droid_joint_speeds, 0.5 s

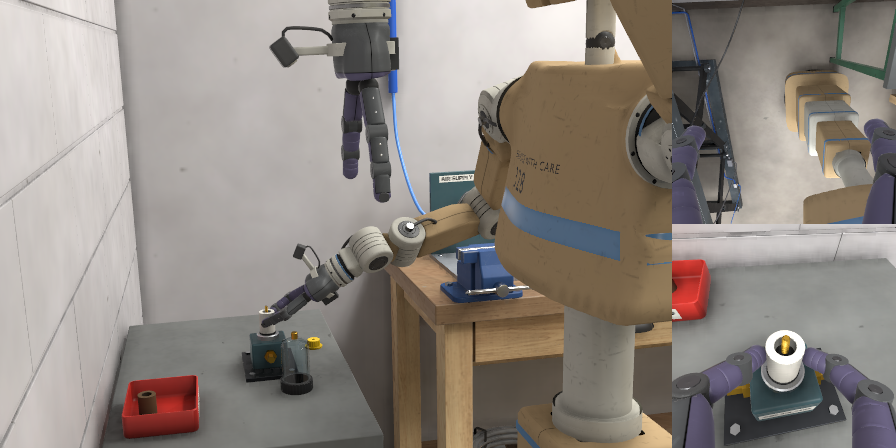R joints -17 43 -5 110 3 -39 137, 437 -460 960, 82 -18 -55, -21 -98 1, 28, tips 0 -22 146, 0 22 146. L joints 152 10 -140 80 -76 64 -131, 393 246 1334, 0 0 -100, 0 -100 0, 126, tips 0 75 146, 0 -74 147. Torso joints 635. Base. Camera 560 1031 1457, -17 -96 -21, -98 18 -4

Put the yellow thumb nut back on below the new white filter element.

[-0.36, 0.55, 0.14, 0.40, -0.22, -0.21, -0.17, 0.65, 0.000, -0.014, 0.000, 0.000, 0.014, 0.000, 0.00, 0.00, 0.00, 0.00, 0.00, -0.01, 0.00, 0.00, 0.000, 0.000, 0.000, 0.000, 0.000, 0.000, 0.001, 0.000, 0.000, 0.000]
